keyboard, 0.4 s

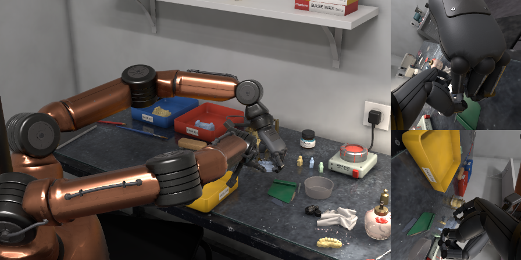R 148 760 1399, 63 70 34, -46 -1 89, 23, tips 13 15 104, 12 64 106, 5 36 62, -8 34 55. L 185 781 1413, -3 100 9, -64 -9 76, 11, tips 14 -23 91, 15 -54 92, 6 -38 52, -9 -36 47. Camera 881, -1 42 91, 100 2 0

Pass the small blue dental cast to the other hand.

R> x13 thumb 0 5 0 index 1 -9 0 L> x11
